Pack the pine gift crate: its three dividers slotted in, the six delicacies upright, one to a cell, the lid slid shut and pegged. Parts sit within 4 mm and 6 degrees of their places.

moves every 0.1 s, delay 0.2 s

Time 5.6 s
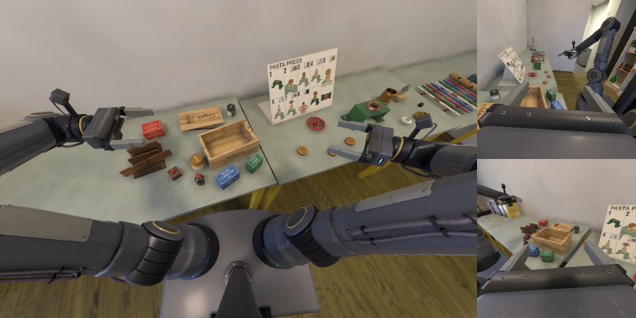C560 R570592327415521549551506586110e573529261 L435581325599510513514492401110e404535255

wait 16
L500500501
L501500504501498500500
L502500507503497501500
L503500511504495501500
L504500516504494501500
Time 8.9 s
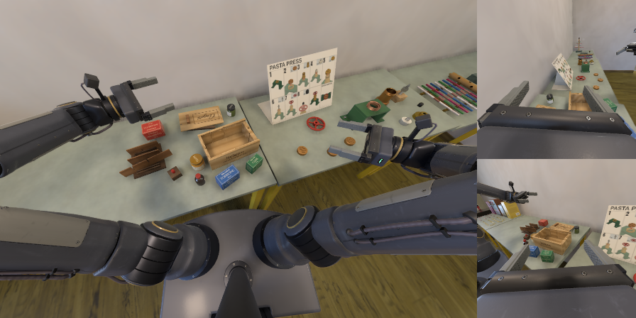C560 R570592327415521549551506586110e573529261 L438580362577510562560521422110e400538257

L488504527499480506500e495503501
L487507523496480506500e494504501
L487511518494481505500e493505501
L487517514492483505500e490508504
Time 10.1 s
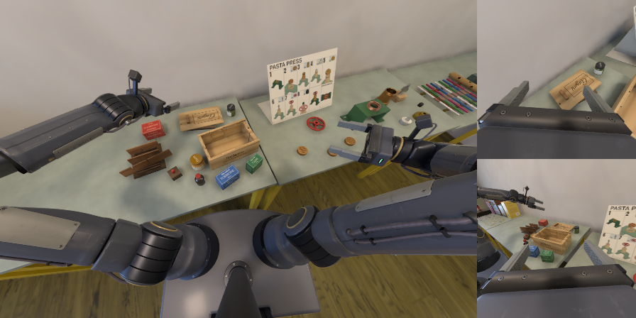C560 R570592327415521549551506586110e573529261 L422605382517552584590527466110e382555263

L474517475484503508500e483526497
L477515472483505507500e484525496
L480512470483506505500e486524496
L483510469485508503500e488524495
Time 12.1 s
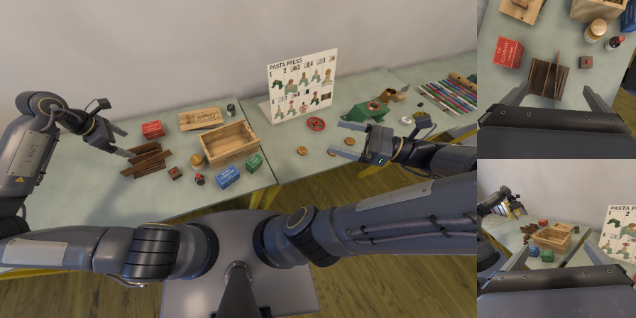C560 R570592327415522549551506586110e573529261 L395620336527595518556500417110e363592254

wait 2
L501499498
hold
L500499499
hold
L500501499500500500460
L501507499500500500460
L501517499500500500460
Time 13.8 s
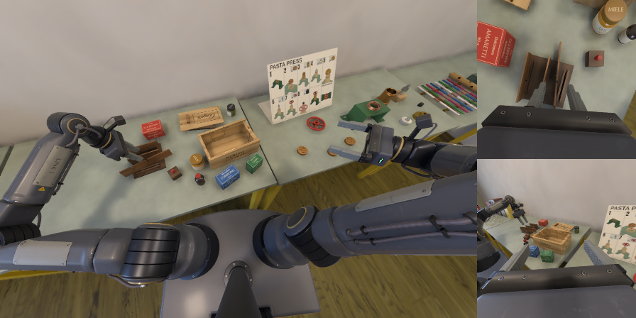C560 R570592327415522549551506586110e573529261 L395637336526595517556500417028e362601252

hold
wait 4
L501506499500500500497
L502514499
L502521500500501500500
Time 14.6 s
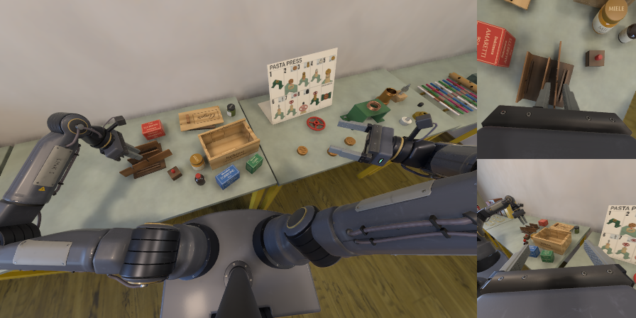C560 R570592327415522549551506586110e573529261 L395637336526595517556500417024e362601252

L502524500
L502522500
L501516499501500500500e499514498
L501510499e500510498
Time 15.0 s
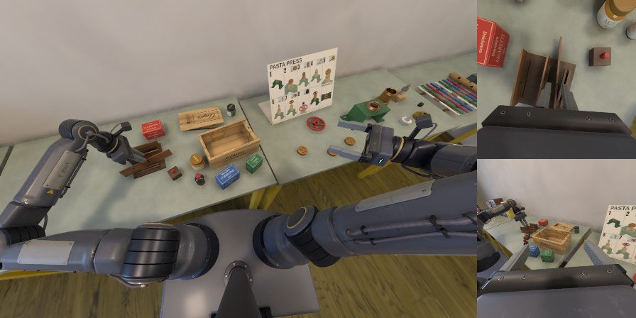C560 R570592327415522549551506586110e573529261 L396645336526595517555500417021e361605252

L500505499
hold
hold
L501499500500500500479
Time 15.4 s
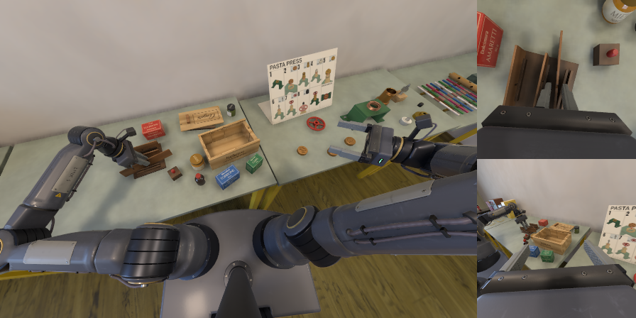C560 R570592327415522549551506586110e573529261 L396651336526595518555500417021e361609251

hold
hold
L500499499
hold
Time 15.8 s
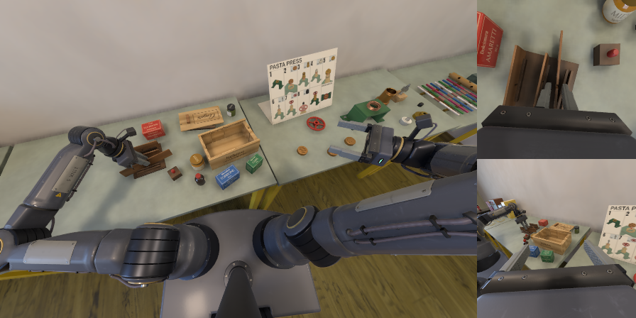C560 R570592327415522549551506586110e573529261 L396651336526595518555500417021e361609252

hold
hold
hold
L500493499
L501484499
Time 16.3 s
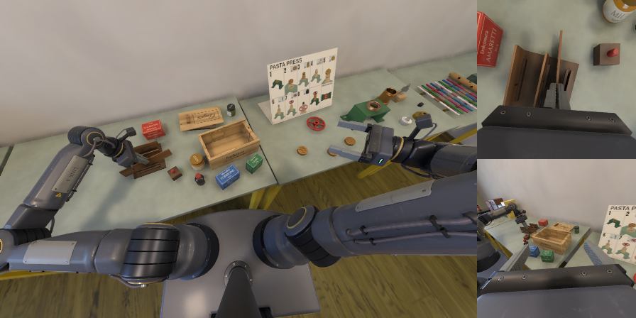C560 R570592327415522549551506586110e573529261 L396651336526595518555500417003e361609252

L506470500
L513459502500501500500
L528457506e503476520
L543463509499502501500e505479531
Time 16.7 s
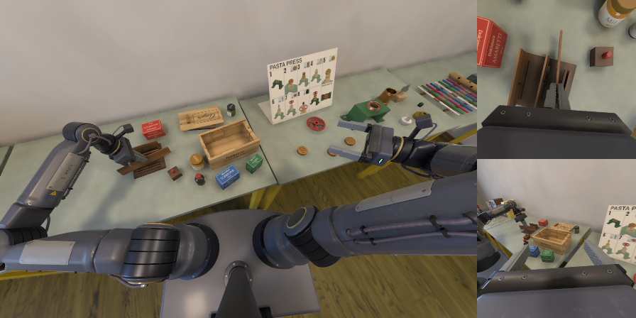C560 R570592327415522549551506586110e573529261 L397644336526595518555500417003e362605252

L554475512499502501500
L558486513499502501500
L561491513500503500500
L561494513500503500500e518487546
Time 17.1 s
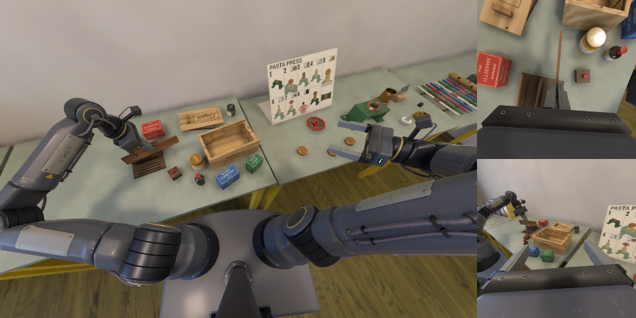C560 R570592327415522549551506586110e573529261 L413629340525595516553500415003e364594265

L561495514500502501500e522489549
L562494514500502501500e528487550
L561494513500502500500e532488548
L560495513500502500500e536490546
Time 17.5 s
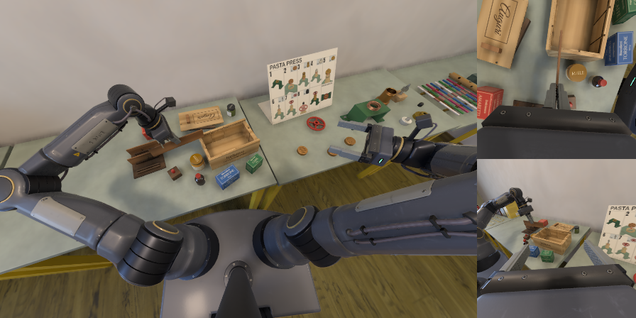C560 R570592327416522549551506586110e573529261 L443626348524596514550500413003e375586291

L561496513500503501500e540492545
L561497513e545494543
L554501512500502500500e541498535
L545506510500502500500e536501528
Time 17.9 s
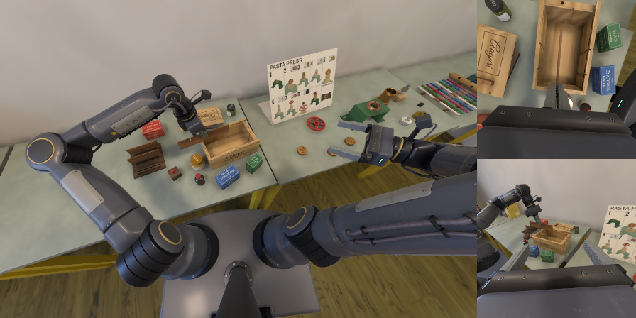C560 R570592327416522549551506586110e573529261 L470624354523596512546500411003e392582310

L529510506e524504518
L514511502
L504506500
hold
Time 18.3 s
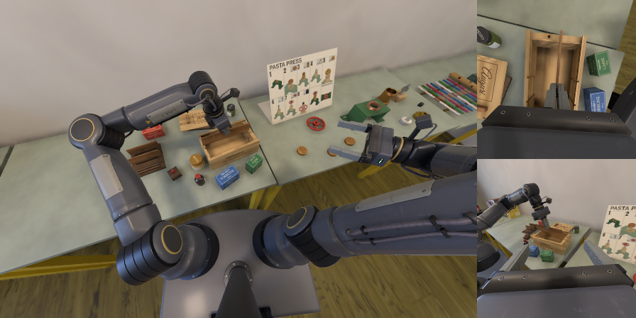C560 R570592327415521549551506586110e573529260 L486627358523597511545500411003e403583318

hold
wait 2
L498499499
hold
hold
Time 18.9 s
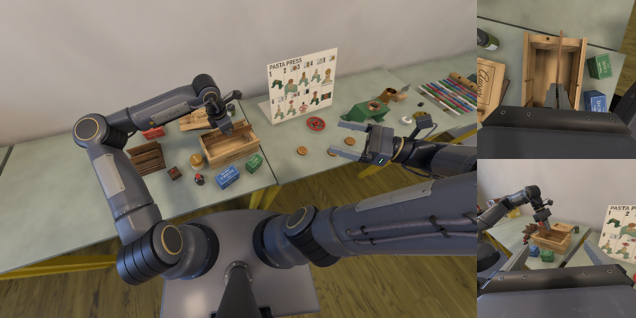C560 R570592327415521549551506586110e573529261 L487628358523597512545500411003e403583319

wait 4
L499502498
L499505498
L500506498500501500500
L500505498
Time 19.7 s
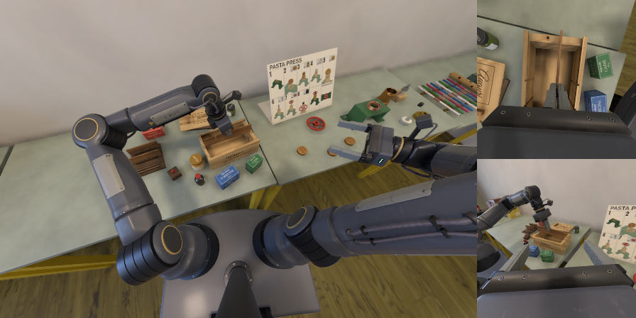C560 R570592327415521549551506586110e573529261 L487629358523597512545500411003e403584319

L500504498
L499504499
L499502500
L499501500
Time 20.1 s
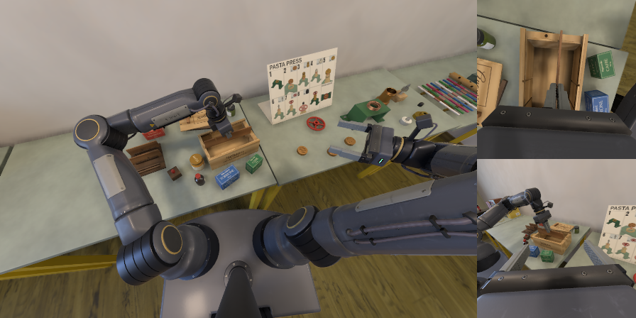C560 R570592327415521549551506586110e573529261 L487632357523597511544500410003e403585319

L498501501
L498501501
L498500501
L499499501
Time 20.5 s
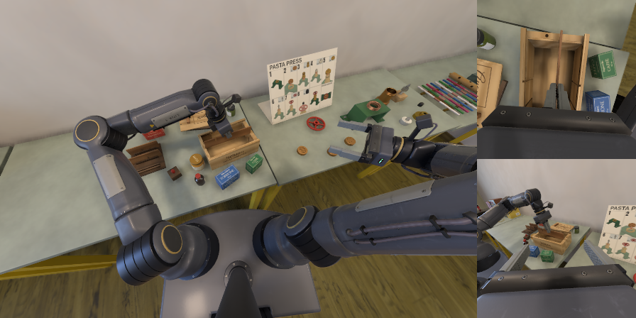C560 R570592327415521549551506586110e573529261 L486632358524596511544500410003e402585319

L499500501
L499501501
L499502501
L499503500
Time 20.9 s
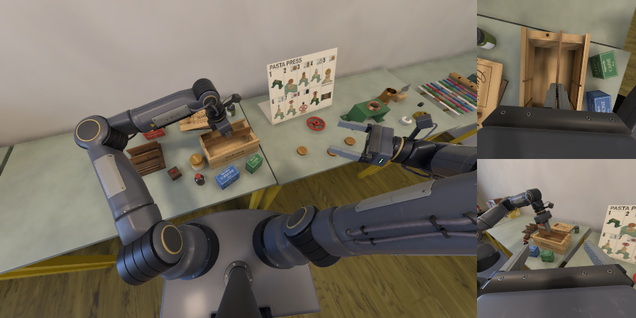C560 R570592327415521549551506586110e573529261 L486632359523597511544500410003e402585319

L499502499
hold
hold
L499504498501500498500
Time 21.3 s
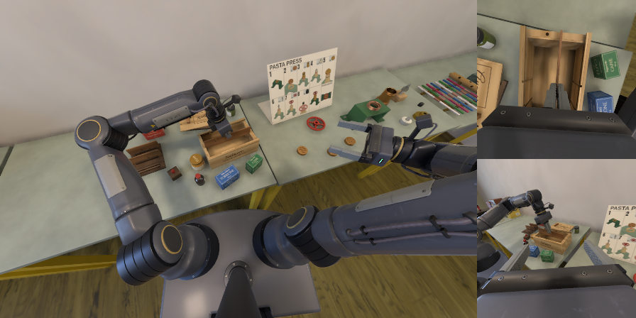C560 R570592327415521549551506586110e573529261 L486633359523597511544500410003e402586319

L499510498502500496500
L499515498502500496500
L499518499
L500520498501500499500e495515501
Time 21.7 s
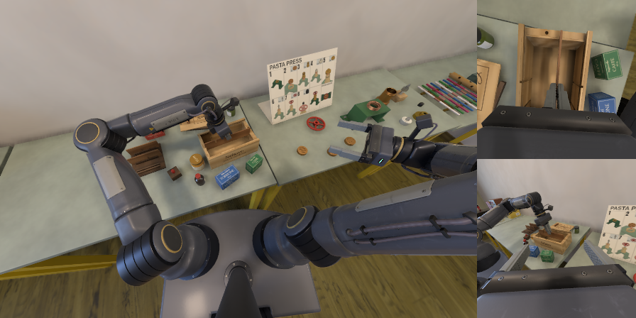C560 R570592327415521549551506586110e573529261 L486637359527595513544500410003e400588319

L500521499
L499519499
L499516499
L500511499
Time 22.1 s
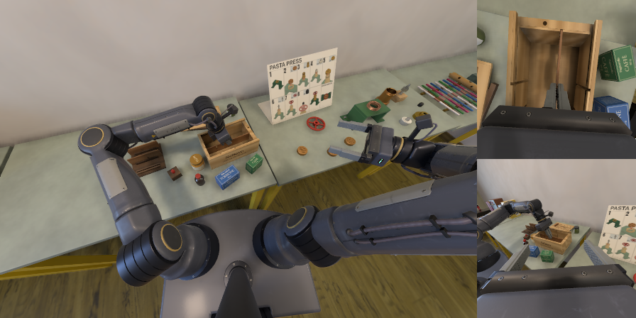C560 R570592327415521549551506586110e573529261 L486647359528595514544500410003e398594319

L500507499
L499503499
hold
hold
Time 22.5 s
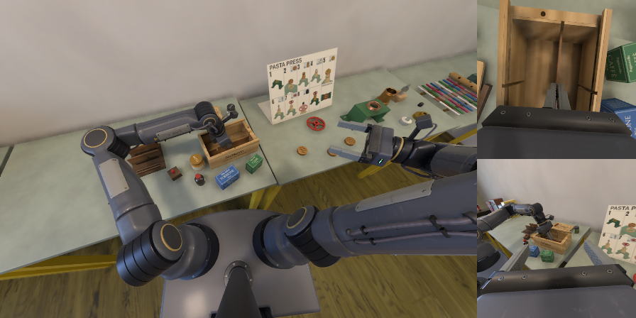C560 R570592327415521549551506586110e573529261 L486650359528595514544500410003e398596319

L499500499500500500515
hold
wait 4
L500499499
hold
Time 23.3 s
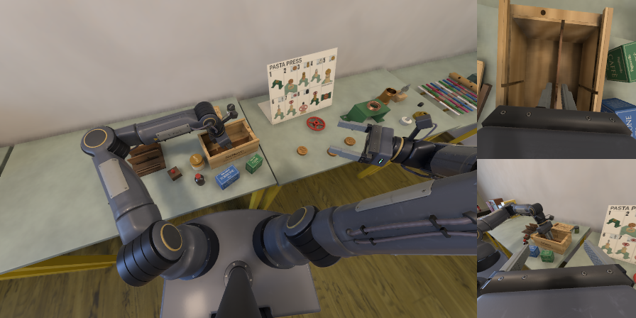C560 R570592327415521549551506586110e573529261 L486651359528595514544500410018e398596319

hold
L500492499
L500482499
L499467499e502485498
L495456499e500481495
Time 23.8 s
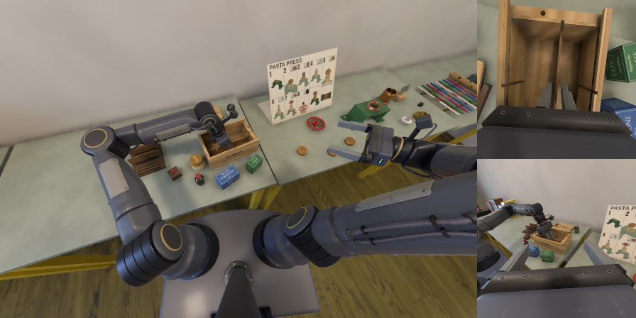C560 R570592327415521549551506586110e573529261 L486650358528595514544500410018e398595319

L477461499e486483485
L455473499500500500506e471493475
L439486499
L436497498500501499500
